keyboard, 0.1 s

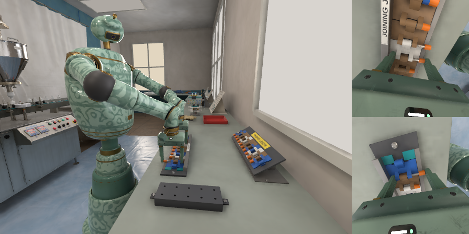R -23 338 668, 1 100 0, -99 1 14, 76. L 10 337 893, 0 100 0, -99 0 14, 76. Base. Camera 365, 0 21 98, 100 2 0

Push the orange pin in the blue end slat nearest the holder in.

R> x10 L> d1 x11
